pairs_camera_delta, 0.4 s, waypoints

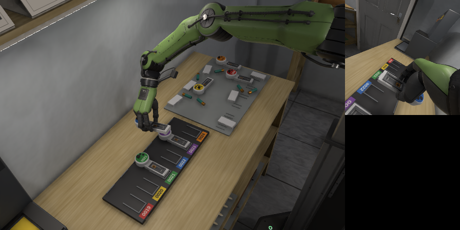R -73 34 1058, 16 78 60, -48 60 -64, 29, tips 15 24 124, 24 68 125, 6 68 125, -10 44 55. Base. Camera 918, -5 -72 -70

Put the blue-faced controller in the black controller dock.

position x=+3 y=+33 z=+31 grip=-14 thumb thumb_x=+2 thumb_y=+22 thumb_z=-6 index index_x=-1 index_y=-11 index_z=-3 middle middle_x=-1 middle_y=-9 middle_z=-3 ring ring_x=+0 ring_y=+0 ring_z=+0 | base forward=+0 left=+0 turn_left=-0.1
